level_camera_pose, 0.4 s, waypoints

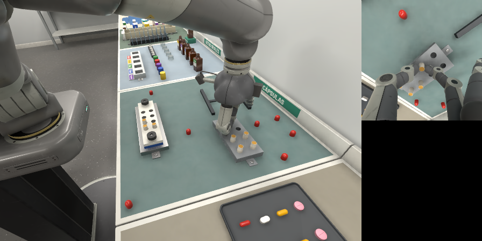R 118 363 390, 0 100 0, 51 0 86, 10, tips 0 -18 176, 30 122 160, 0 15 179, -30 124 157. Base. Camera 407, -4 65 76, 100 6 0
R530591348500600500551500586010t500500500i500500500m500500500r500500500 B500500500

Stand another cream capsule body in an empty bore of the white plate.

R530588347500600500552500585000t500508497i500496503m500487494r500494505
